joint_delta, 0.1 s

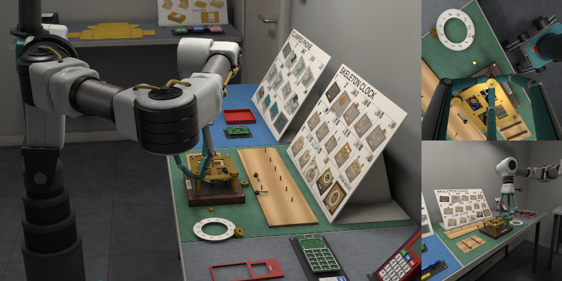R joints 98 60 -87 128 -88 93 132, 383 -183 80, 0 0 -100, -43 90 0, 17, tips 0 -15 200, 13 7 199, -13 7 199. Torso joints 262. Camera 180 -1413 683, 17 91 -38, 98 -19 -1

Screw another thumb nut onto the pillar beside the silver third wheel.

R510500493500505499835485t500509497i491496497m509493496 T499
